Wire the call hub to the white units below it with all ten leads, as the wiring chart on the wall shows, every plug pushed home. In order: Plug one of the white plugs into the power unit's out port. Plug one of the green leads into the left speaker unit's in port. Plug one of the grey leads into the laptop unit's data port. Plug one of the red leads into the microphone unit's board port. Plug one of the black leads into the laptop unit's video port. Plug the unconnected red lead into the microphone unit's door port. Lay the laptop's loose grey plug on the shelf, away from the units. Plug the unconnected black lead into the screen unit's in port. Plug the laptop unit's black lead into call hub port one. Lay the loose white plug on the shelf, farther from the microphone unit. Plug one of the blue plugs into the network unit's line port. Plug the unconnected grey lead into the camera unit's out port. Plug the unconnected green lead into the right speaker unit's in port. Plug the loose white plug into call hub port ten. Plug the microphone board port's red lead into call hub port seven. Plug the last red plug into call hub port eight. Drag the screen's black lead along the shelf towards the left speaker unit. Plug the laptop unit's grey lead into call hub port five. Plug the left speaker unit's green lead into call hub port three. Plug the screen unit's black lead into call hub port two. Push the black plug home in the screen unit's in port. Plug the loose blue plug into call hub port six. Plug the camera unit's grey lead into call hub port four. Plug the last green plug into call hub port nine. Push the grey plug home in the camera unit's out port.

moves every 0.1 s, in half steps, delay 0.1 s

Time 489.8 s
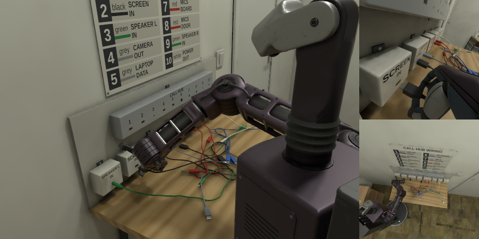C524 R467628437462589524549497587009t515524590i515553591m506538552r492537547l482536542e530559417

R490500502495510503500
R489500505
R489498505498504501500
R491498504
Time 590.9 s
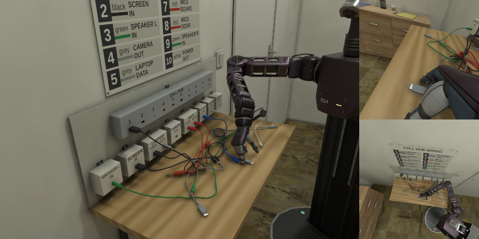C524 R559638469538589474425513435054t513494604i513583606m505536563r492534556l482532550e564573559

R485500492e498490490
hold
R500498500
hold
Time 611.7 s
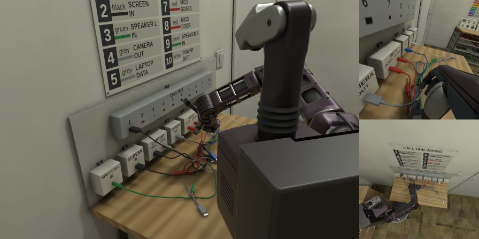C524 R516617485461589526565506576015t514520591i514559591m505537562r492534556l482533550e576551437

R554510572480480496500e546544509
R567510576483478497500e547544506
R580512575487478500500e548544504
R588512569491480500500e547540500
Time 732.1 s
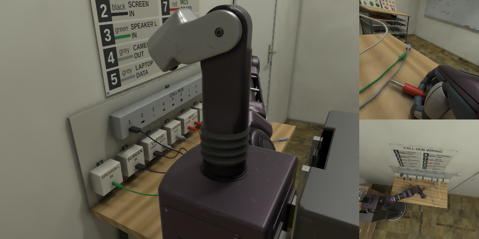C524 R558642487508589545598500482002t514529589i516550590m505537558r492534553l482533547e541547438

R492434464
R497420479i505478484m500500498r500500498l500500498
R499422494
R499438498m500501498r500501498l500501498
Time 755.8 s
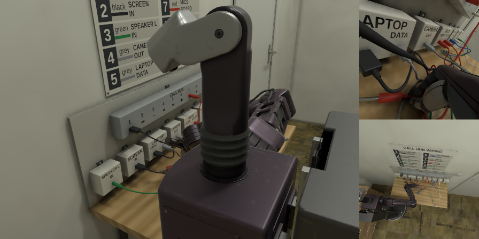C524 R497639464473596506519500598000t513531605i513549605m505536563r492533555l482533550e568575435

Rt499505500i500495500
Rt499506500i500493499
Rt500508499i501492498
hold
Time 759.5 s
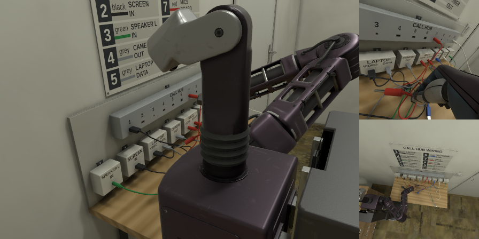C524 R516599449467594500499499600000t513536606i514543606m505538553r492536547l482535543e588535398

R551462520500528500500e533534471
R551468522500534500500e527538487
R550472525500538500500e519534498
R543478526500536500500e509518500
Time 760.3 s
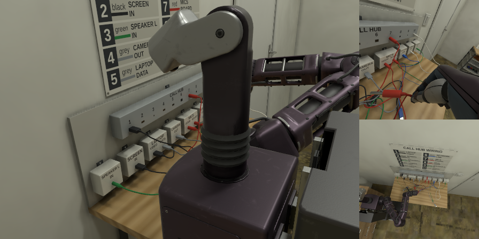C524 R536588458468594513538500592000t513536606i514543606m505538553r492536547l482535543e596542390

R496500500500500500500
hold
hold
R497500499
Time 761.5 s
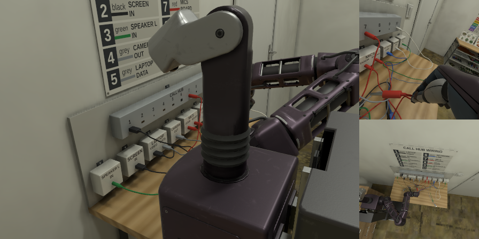C524 R542592462472594520558500581000t513535606i514543605m505538553r492536547l482535543e595541393

R537526522502540499500e478480524
R535526523500540500500e473468522
R534530521500538500500e466468527
R531536518500538500500e465478534
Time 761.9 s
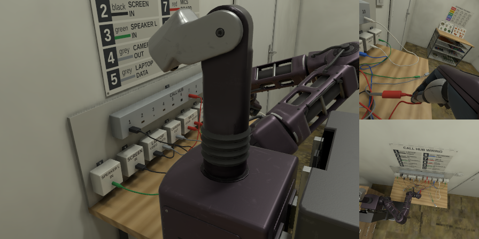C524 R551598467478594527578500562000t513535606i514543605m505538553r492536547l482535543e591538397

R530542517500540500500e463484540
R529548515499540498500e460488546
R529552515501540497500e453490551
R526556512502538499500e451494555
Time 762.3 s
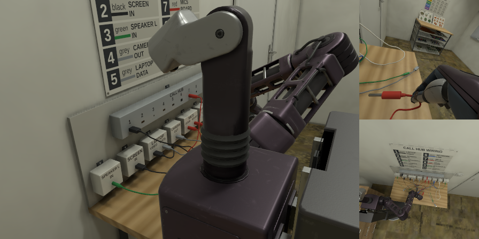C524 R558606471486594531592501538000t512535606i514543605m505538553r492536547l482535543e583534405

R526560512500540500500t503526489e450500557
R523564511500538500500i504477488e459518557
R522570509500536500500e463532557
R515576504500528500500e472542553
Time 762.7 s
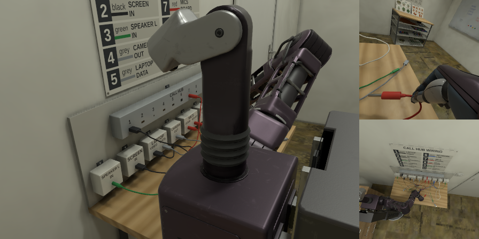C524 R564618474496594534599500512000t512535606i514543605m505538553r492536547l482535543e574534416

R504576500500516500500
R498562496
R496542495
R496526497
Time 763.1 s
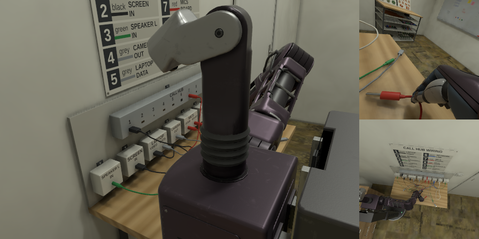C524 R566633475500594534600500499000t512535606i514543605m505538553r492536547l482535543e570543425

R496522497
R496516497
hold
hold
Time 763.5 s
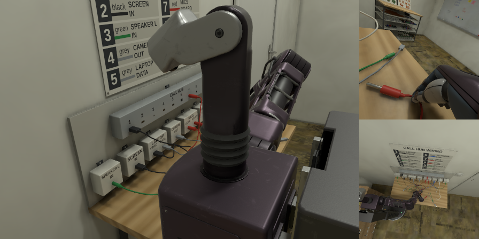C524 R565638474500594534600500499000t512535606i514543605m505538553r492536547l482535543e570547427

hold
hold
hold
Rt503524490i504479490l500500501
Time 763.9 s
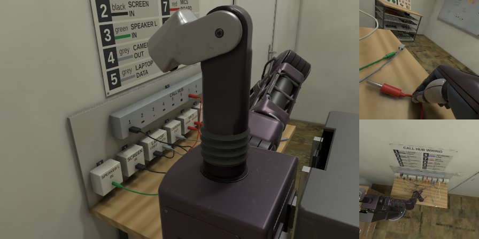C524 R565638474500594534600500499000t512535606i514543605m505538553r492536547l482535543e570547427

Rt501510496i501492496m500499503r500499503
Rt501492499i499509500m500499507l500499504
Rt501485499i499516500r500499504l501498504
Rt501484499i499517500m500501504r500499503l500499503
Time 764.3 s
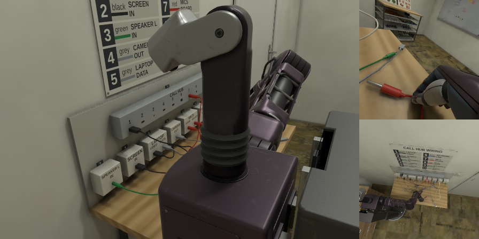C524 R565638474500594534600500499000t512534605i514544605m505537556r492535549l481535544e570547427

Rt500490499i499510500m500500502
Ri500503500m500500502r500500502l500500501
Rr500500502l500500501
Ri500499500l500500501
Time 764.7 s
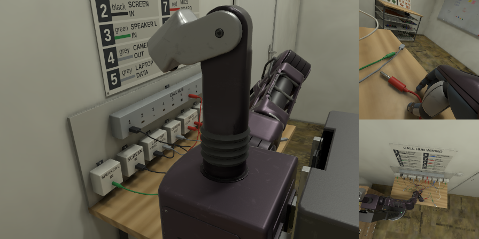C524 R565638474500594534600500499016t513520604i513560605m505537561r492534553l481534548e570547427

Rm500500501r500500502l500500501
R499492498502500499500l501499502
R500478500506498499500
R501464502511494499500
R501458502513492500500
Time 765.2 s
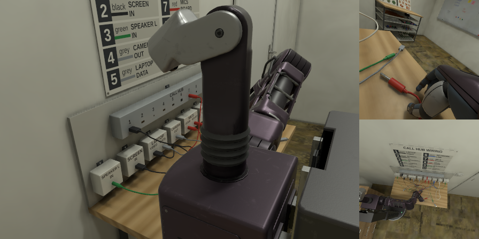C524 R565637474500593536600500499016t513519604i513559605m505537562r492534555l482533550e570545426

R500466500511494499500
R500482500
R498494501
hold
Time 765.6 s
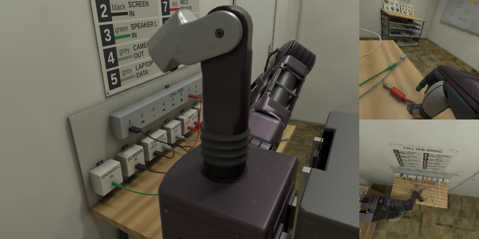C524 R566630475499591542600500503016t513519604i513559605m505537562r492534555l482533550e571540423

hold
hold
Rt499498501i499504501
Rt499489502i499513502
Rt500479501i500522500
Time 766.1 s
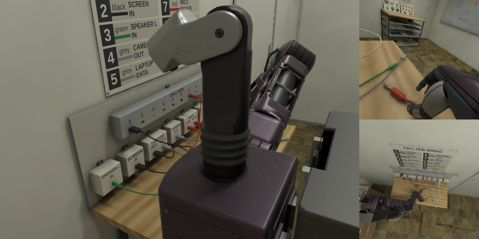C524 R566630475499591542600500503019t512518605i512562606m505537562r492534555l482533550e571540423

Rt501475498i501524497
Rt501481498
hold
Rt500496499
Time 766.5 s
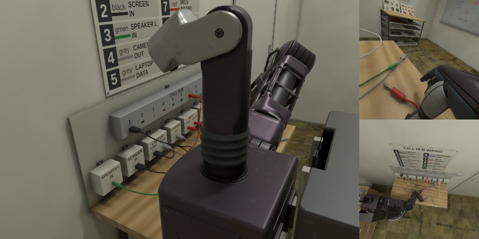C524 R566630475499591542600500503059t513491604i513588604m505537562r492534555l482533550e571540423

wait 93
R499504503502502499500t500507501i499492500
R501508506502504499500t500511498i499484492
R500510509502506499500t500514492i500484487
R500510509501506502500t500513487i501489488
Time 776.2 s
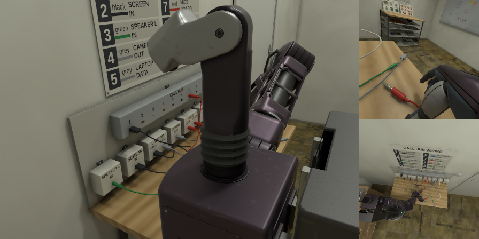C524 R566631476499590543600500503054t513494604i512582604m505537562r492534555l482533550e571541424

R500508509503506501500t500511489i501490495
R502508508t500511494i501490499
R501510506502504499500t501511498
R500510509500506500500t501505499i501495500
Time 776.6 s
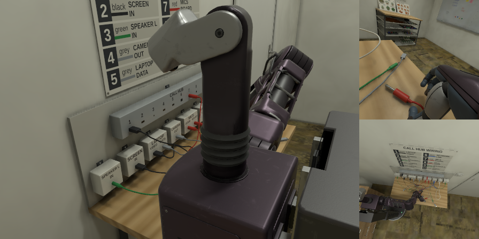C524 R566633478501590544600500498025t513512591i514563592m505537562r492534555l482533550e570544425

R500508509502506499500i500497500
R500508509502504499500i500498500
R502508508502504499500t500501500
R502510508503506501500t500504500
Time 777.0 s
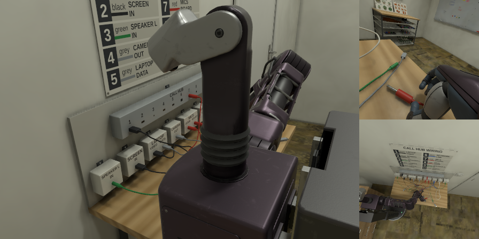C524 R567635480503590544600500495017t514518590i514557592m505537562r492534555l482533550e570547427

R501510506t499501500i500498500
R499510507500504500500t500504499i501494498m500500499r500500499l500500499
R499510507500504500500t500501500i500498500m500499500r500499500l501500500
R498512505t501502500i500502500r500500501l500500501
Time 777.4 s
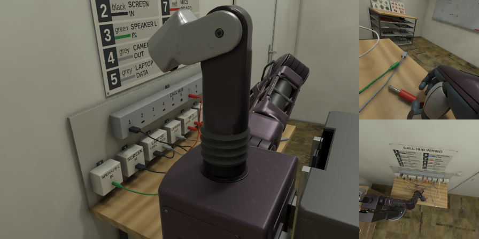C524 R567637482504589545600500492013t514520590i515555591m505537562r492534555l482533550e570550428

R500512504502502499500r500500501l500500501
R501512502502502499500
R500514500
R498512501
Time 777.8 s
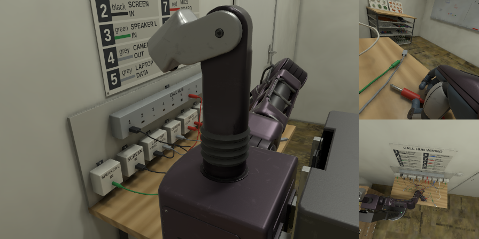C524 R567640483505589545599500490011t515522590i515557591m505536562r492534556l482533550e570553430

R498512501
R498512501
hold
R499502498
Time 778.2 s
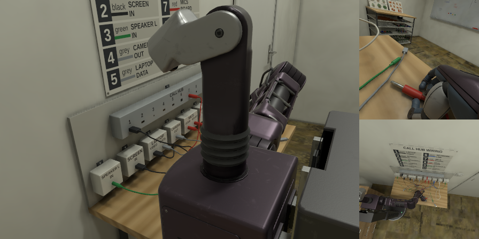C524 R567643484505589545599500489012t515523590i515557591m505536562r492534556l482533550e570556431

hold
hold
hold
Rt500505500i500496500
hold
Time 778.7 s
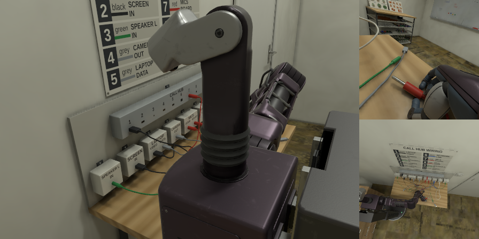C524 R567643484505589545599500489012t515523590i515557591m505536562r492534556l482533550e570556431

Ri500496500
Ri501496500
Rt500496500i501495500
Rt500506497i501492497m500501499r500500498l500500499
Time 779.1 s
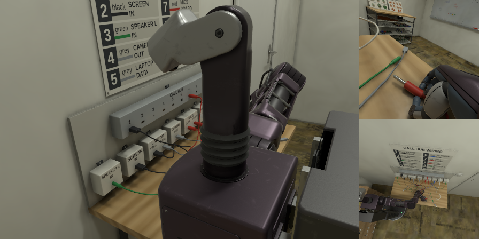C524 R567643484505589545599500489005t515527590i515553591m505536562r492534556l482533550e570556431

Rt502517491i503484490m500500498l500500498
Rt504525485i505480484m500500497r500500497l501500498
R498496490i505480486m500500497l501500498
R495490476m500500497r500500498l501500498
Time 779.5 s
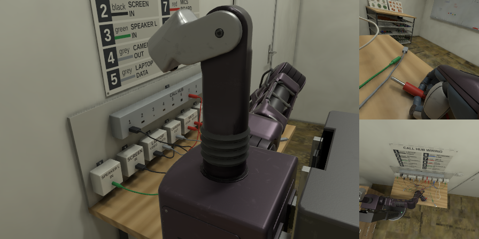C524 R567643484505589545599500489002t515528589i515549590m505536560r492534554l482533549e570556431

R493476461m500500497r500500498l500500498
R492456455t503522486r500500498l500500498
R495436462t503522486i505479485m500500497r500500498l500500498e488426475
R497420479e484422470
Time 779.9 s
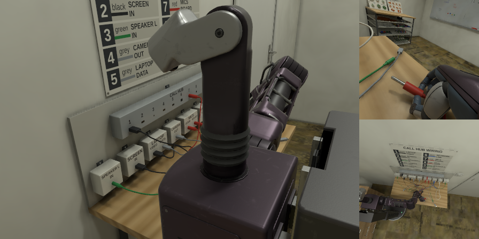C524 R566638477505589546599500490002t515529589i515549591m505536557r492534551l482533546e570550428

R497422495m500500498r500500498l500501498
R497438499
R500460500
Rm500501499r500501499l500501499
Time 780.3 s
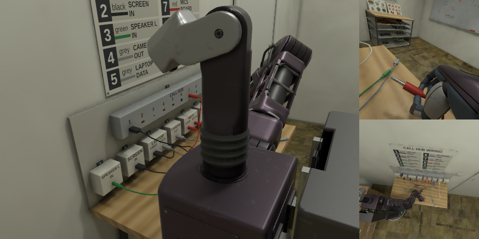C524 R566625475505589546599500490002t515529590i515549591m506536554r492533549l482533544e568536422

hold
R497500499
Rr499501499
hold
R494498505498496501500
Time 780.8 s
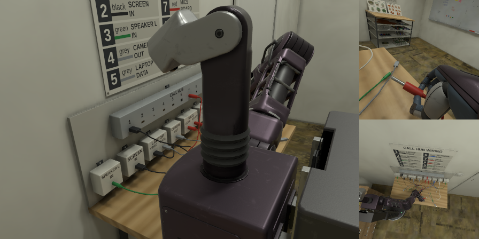C524 R566622475505589545599500489002t515529590i515549591m505537553r492535548l482535543e568535421

R482494522498486501500
R463488544497472499500
R448480562497458499500
R439468576496448500500
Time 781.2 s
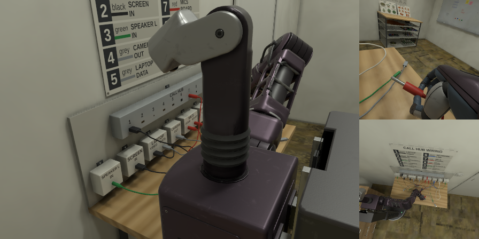C524 R561620481499590544600500503002t515529590i515549591m505537553r491535547l482535543e567535422

R435456582496440500500
R434446580497436499500e505506502
R439440576497436499500e509508500
R449436569497440499500e509510500
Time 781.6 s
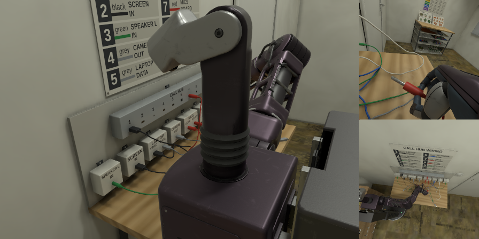C524 R548612497482591537591500542002t515529590i515549591m505537553r491535547l482535543e567536423

R459434562499446498500e509512500
R467436551499452498500e510514502
R474442543499458498500e509516505
R481448535501464497500
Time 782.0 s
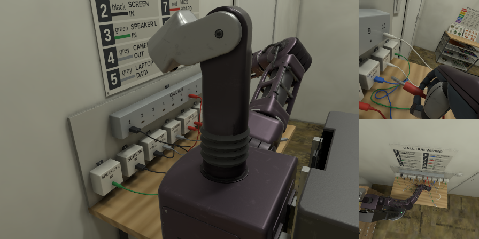C524 R540600509472592526570501572002t515529590i515549591m505537553r491535547l482535543e568538423

R486456527501472497500
R492466520500480500500
R494476512500486500500
R496488506
